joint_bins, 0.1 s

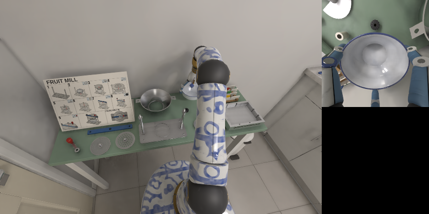R joints 16 49 -3 65 3 66 -46, 620 -181 929, 0 1 -100, 90 45 1, 129, tips 0 -76 147, 61 35 147, -61 35 147. Torso joints 528. Base. Head -11 50. Camera 16 136 1548, 63 -12 -77, -19 -98 0

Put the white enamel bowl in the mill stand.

120 117 127 142 128 125 140 204 128 128 128 129 127 128 128 128 128 128 128 128 128 128 128
